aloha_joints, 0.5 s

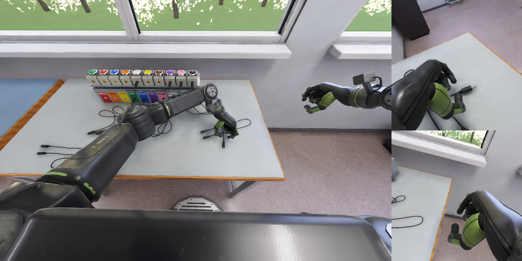R joints 51 93 -53 107 94 -40 31, 472 -409 193, 15 41 -90, 98 -17 8, 13, tips 17 27 106, 17 66 107, 6 44 74, -10 40 66, -22 39 60. L joints 67 -2 -78 53 107 -76 -42, 412 -127 32, -42 8 -90, 13 99 2, 12, tips 17 -27 106, 17 -66 108, 6 -43 74, -10 -40 66, -22 -39 59. Torso joints 450. Base. Head 1 56. Camera 95 -3 557, 56 1 -83, 2 -100 0
[1.168, -0.042, -1.370, 0.918, 1.860, -1.326, -0.737, 0.13, 0.017, -0.027, 0.106, 0.017, -0.066, 0.108, 0.006, -0.043, 0.074, -0.010, -0.040, 0.066, -0.022, -0.039, 0.059, 0.890, 1.616, -0.919, 1.867, 1.639, -0.699, 0.537, 0.13, 0.017, 0.027, 0.106, 0.017, 0.066, 0.107, 0.006, 0.044, 0.074, -0.010, 0.040, 0.066, -0.022, 0.039, 0.060, 0.450, 0.000, 0.000, 0.000, 0.021, 0.970]

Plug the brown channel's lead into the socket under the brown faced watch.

[1.164, -0.037, -1.377, 0.923, 1.861, -1.313, -0.738, 0.13, 0.016, -0.027, 0.106, 0.017, -0.066, 0.108, 0.006, -0.043, 0.073, -0.010, -0.040, 0.066, -0.021, -0.039, 0.059, 0.888, 1.617, -0.921, 1.870, 1.637, -0.696, 0.539, 0.13, 0.017, 0.027, 0.106, 0.017, 0.066, 0.107, 0.007, 0.043, 0.074, -0.010, 0.040, 0.066, -0.021, 0.039, 0.059, 0.450, 0.000, 0.000, 0.000, 0.021, 0.969]
